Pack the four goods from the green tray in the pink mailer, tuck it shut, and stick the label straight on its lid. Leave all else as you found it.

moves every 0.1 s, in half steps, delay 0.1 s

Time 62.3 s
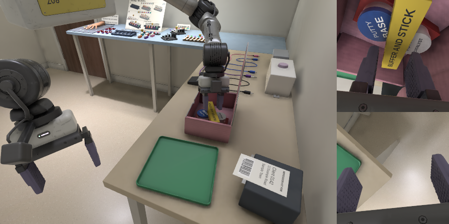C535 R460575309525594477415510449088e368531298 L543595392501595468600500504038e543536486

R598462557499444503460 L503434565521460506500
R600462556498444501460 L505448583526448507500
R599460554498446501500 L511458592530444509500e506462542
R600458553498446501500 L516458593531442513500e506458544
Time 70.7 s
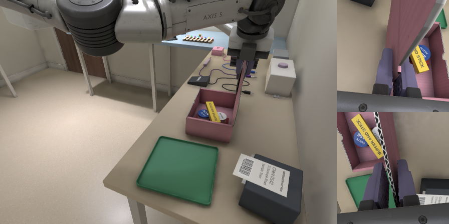C535 R557555378511595529594500465020e473515345 L568573408468544416407500536007e538529511

hold
R501486497
R499462496e501476487
R501440483499502496470
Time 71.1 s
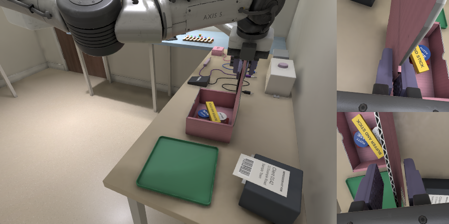C535 R557554378511595529594500465030e473514345 L568573408468544416407500536007e538529511

R507430467499502491500
R517448443499502481500
R532484421499504469500
R533530413499506462500
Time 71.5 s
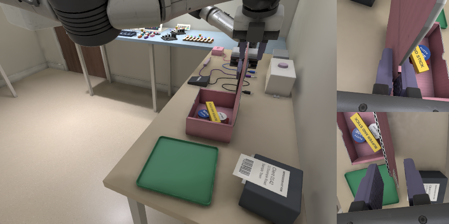C535 R559542372518594528593493464030e472508339 L568573408468544416407500536007e538529511

R521564423499506462500
R508588440498504468500
R498600453497504471500
R492600474499504477500e455566480
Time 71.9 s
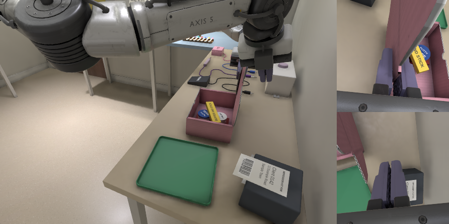C535 R563552356541587526587470461000e464518330 L568573408468544416407500536007e538529511

R486594497498504482500
R477572516499502488500
R461544521
R450520519
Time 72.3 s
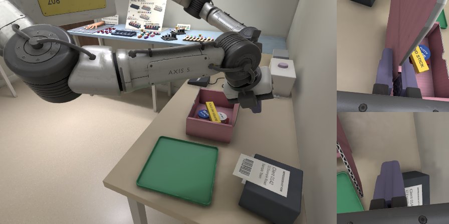C535 R560571354553581524581459459000e455531327 L568573408468544416407500536007e538529511

R445506515
R445504522
R448502530
R456502542
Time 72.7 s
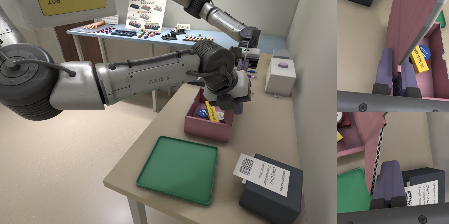C535 R550573358554581524581458459000e447536322 L567573408467544417407500537007e538529511

R467500548
R479500555
R490500553
R496500541
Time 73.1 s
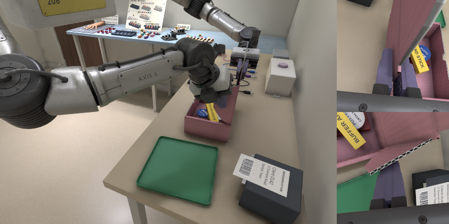C535 R543573367554581524581458459000e444539321 L567573408466544417407500538007e538529511

R500498522
hold
hold
R496504501499500498500 L493500500497500492500
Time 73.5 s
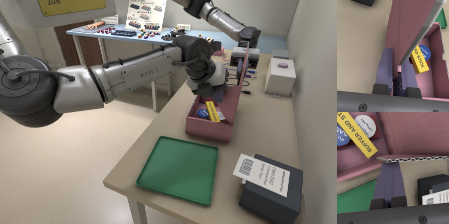C535 R542573372554581524581458459000e445540323 L568573408468544416407500536007e538529511

R489508505 L486502504494500484500
R481514508499500496500 L480502506492500477500
R478514507498500494500 L478504507489500473500
R478518507498500494500 L477506508490500471500
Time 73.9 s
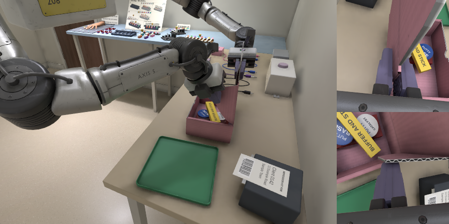C535 R540575373555580524580457459000e443542323 L566574409472544414407510535007e536529514

R478520507498500494500 L477508508489500469500
R478526507498500494500 L475510509488500467500
R477526508497500492500 L472512509488500467500
R478526507497498492500 L474514508488500467500
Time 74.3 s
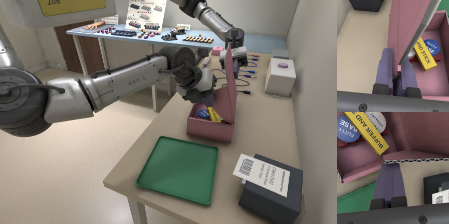C535 R536579374559578522578453460000e438546322 L561575411482542411412533533007e532529520

R482526505497498495500 L477516508488500467500
R486526504497500495500 L478518507489500469500
R489524505498500494500 L481518508489500473500
R489522505499500496500 L484516506492500477500
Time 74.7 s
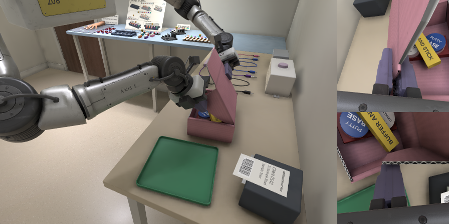C535 R532584375562576521576448462000e434549322 L556577412491537407422555529007e527532525

R490516499499500496500 L488514503492500481500
R489502481 L494510502
R484484462e481482467 L497506502499500496500
R486454454500502500500e485468460 L496508501497500492500
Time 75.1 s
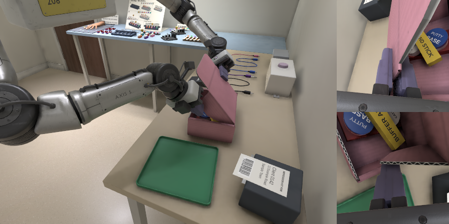C535 R529587375564574521575446462000e430552322 L553580413496533406430567526006e522537526

R491430465499504503500 L492512503494500484500
R507414488499514506500 L488516503493500478500
R525410512501526509500 L488518503492500477500
R538412539502536511500 L489518505493500478500
